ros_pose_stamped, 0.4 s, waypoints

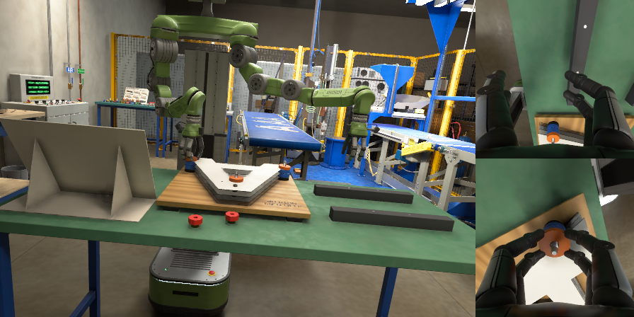R 377 17 97, 0 0 -100, -91 42 0, 29, tips 19 -22 145, 18 22 145, -18 23 145, -18 -24 145. L 376 713 161, 1 0 -100, 100 0 1, 91, tips 19 23 146, 18 -84 143, -18 -84 142, -18 23 146. Base. Camera 1713 230 402, -98 -1 -21, -3 100 8
right_pose: {position: {x: 0.3766, y: 0.0170, z: 0.0967}, orientation: {x: -0.538, y: 0.843, z: 0.001, w: 0.000}}
right_gripper: {position: 0.0287}
right_thumb: {thumb_x: 0.0191, thumb_y: -0.0224, thumb_z: 0.1455}
right_index: {index_x: 0.0184, index_y: 0.0223, index_z: 0.1453}
right_middle: {middle_x: -0.0184, middle_y: 0.0225, middle_z: 0.1452}
right_ring: {ring_x: -0.0184, ring_y: -0.0238, ring_z: 0.1454}
left_pose: {position: {x: 0.3764, y: 0.7128, z: 0.1609}, orientation: {x: 0.707, y: 0.707, z: 0.001, w: 0.003}}
left_gripper: {position: 0.0905}
left_thumb: {thumb_x: 0.0189, thumb_y: 0.0227, thumb_z: 0.1464}
left_index: {index_x: 0.0184, index_y: -0.0838, index_z: 0.1426}
left_middle: {middle_x: -0.0184, middle_y: -0.0836, middle_z: 0.1422}
left_ring: {ring_x: -0.0184, ring_y: 0.0232, ring_z: 0.1462}
base: {forward: 0.0000, left: 0.0000, turn_left: 0.000}

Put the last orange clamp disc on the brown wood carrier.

right_pose: {position: {x: 0.3767, y: 0.0172, z: 0.1005}, orientation: {x: -0.538, y: 0.843, z: 0.001, w: 0.000}}
right_gripper: {position: 0.0318}
right_thumb: {thumb_x: 0.0192, thumb_y: -0.0246, thumb_z: 0.1457}
right_index: {index_x: 0.0184, index_y: 0.0244, index_z: 0.1455}
right_middle: {middle_x: -0.0184, middle_y: 0.0237, middle_z: 0.1454}
right_ring: {ring_x: -0.0184, ring_y: -0.0252, ring_z: 0.1456}
left_pose: {position: {x: 0.3766, y: 0.7128, z: 0.1609}, orientation: {x: 0.707, y: 0.707, z: 0.000, w: 0.004}}
left_gripper: {position: 0.0906}
left_thumb: {thumb_x: 0.0189, thumb_y: 0.0228, thumb_z: 0.1464}
left_index: {index_x: 0.0184, index_y: -0.0834, index_z: 0.1430}
left_middle: {middle_x: -0.0184, middle_y: -0.0841, middle_z: 0.1425}
left_ring: {ring_x: -0.0184, ring_y: 0.0235, ring_z: 0.1460}
base: {forward: 0.0000, left: -0.0001, turn_left: 0.000}
